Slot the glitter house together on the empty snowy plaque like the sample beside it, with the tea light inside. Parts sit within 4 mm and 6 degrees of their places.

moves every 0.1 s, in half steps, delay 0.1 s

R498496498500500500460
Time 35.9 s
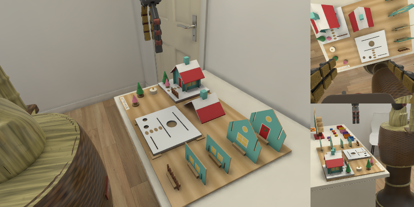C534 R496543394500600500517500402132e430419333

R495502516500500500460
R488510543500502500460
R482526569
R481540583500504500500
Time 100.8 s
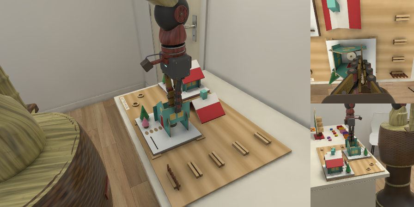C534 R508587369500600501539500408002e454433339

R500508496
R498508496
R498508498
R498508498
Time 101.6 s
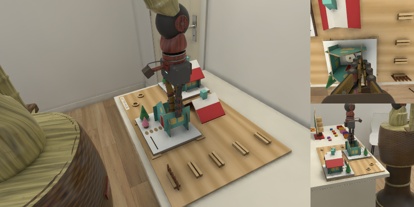C534 R508592369500600501539500408002e457435341

R498510498
R498508498
R498508498
R498508498
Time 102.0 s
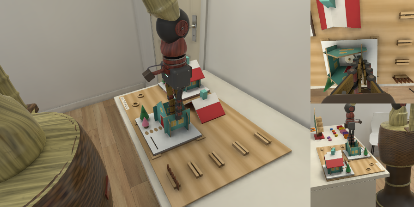C534 R508594369500600501539500408002e458436341

R498508498
R498506498
hold
hold
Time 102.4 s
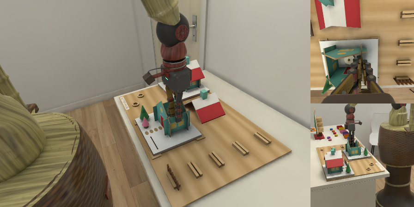C534 R508597369500600501539500408002e460438342

hold
R498496498500500500534
hold
hold
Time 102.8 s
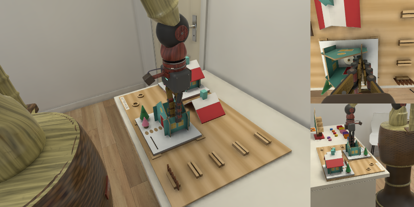C534 R508597369500600501539500408002e460438342

hold
hold
hold
hold
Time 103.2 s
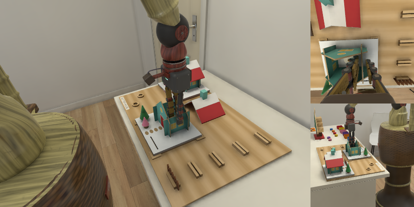C534 R508597369500600501539500408024e460438342

hold
hold
hold
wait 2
R498466498
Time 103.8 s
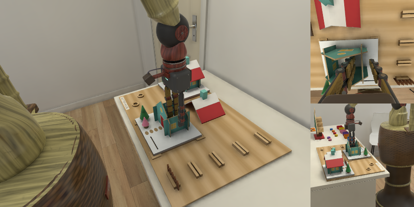C534 R508597369500600501539500408040e460438342

R500434498
R502404500500502500500
R502402502500510500500
R522426524500532500500
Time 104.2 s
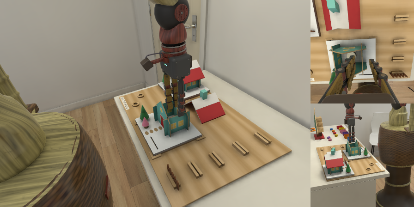C534 R509583369501600501538500408040e453432339

R539460543500554502500
R548488552500566502500
R546496550500568500500
R539500543500568500500
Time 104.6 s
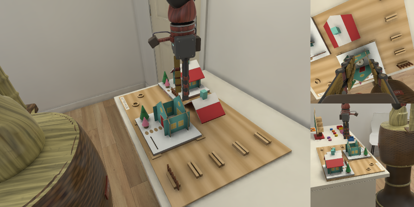C534 R517576378500600500502500400040e453430340

R535500541502570500500
R537504541502570498500
R539506541500568498500
R539510541500568500500
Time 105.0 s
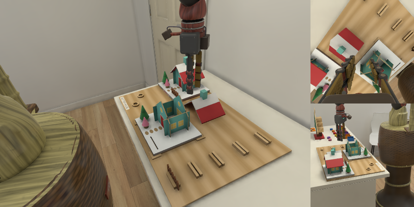C534 R525577387500600500454500411040e459435345

R539512543502568500500
R539518543502568498500
R539520543500564498500
R531528535500550498500
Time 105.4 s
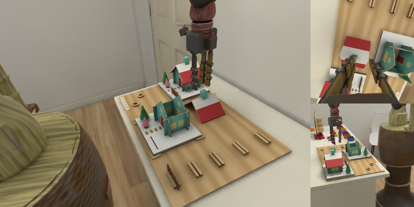C534 R533581396500600500418500442040e466441352

R522530524502532498500
R509522509502516498500
R502506500
hold
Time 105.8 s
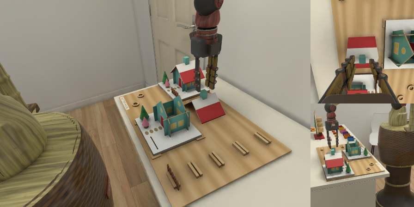C534 R538587401500600500408500461040e471447356

hold
hold
hold
R498514498
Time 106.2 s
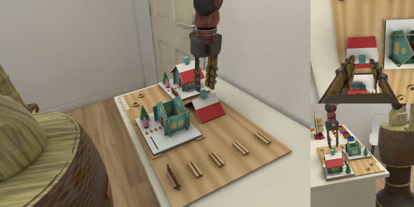C534 R537586400501600500408501460040e471447356

R498528496
R498532496
R500522496
R500512498
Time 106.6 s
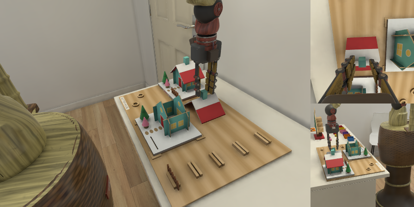C534 R538592400501600500408501460040e473449358

R498504498
R498498498
hold
hold
hold
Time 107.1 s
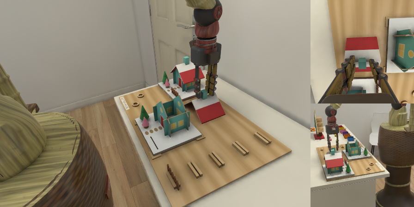C534 R538594400501600500408501460040e474451358

R498496498500500500474
hold
hold
hold
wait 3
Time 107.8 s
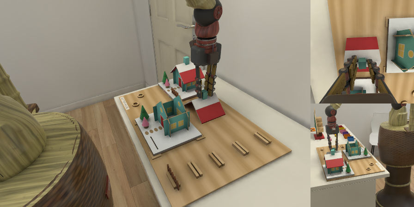C534 R538594400501600500408501460026e474451358

hold
hold
R498496498500500500492
R498482498
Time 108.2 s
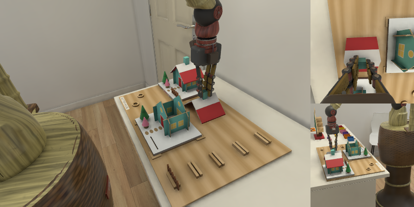C534 R538594400501600500408501460019e474451358

R498456498
R494426496
R487410489
R470408479500500502500
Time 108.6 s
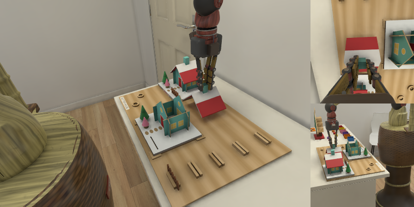C534 R537584400501600500408501460019e471446356

R454416470
R437432459
R424452450
R416472445
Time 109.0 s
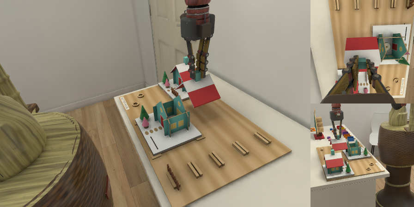C534 R527569394501600500408501460019e460435348

R414488445
R418504447
R427514454
R445524463
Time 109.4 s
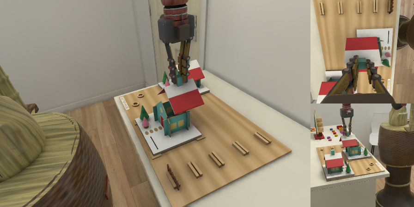C534 R510568383501600500408501460019e447427340

R464528475
R479524486
R491514493
R496504498
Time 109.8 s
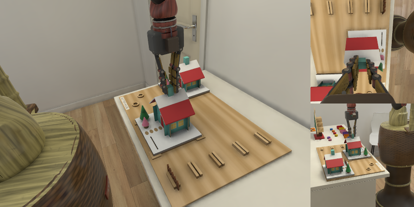C534 R504573379500600500408500460019e444427338

R498498498
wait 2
R498498498
R498504496
R498508496
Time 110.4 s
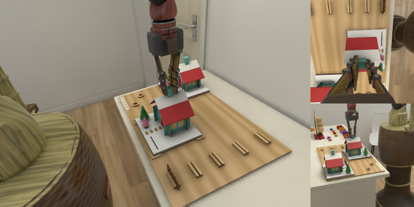C534 R504574379500600500408500460019e445427339

R498510498
R498508498500502498500
R498508498
hold
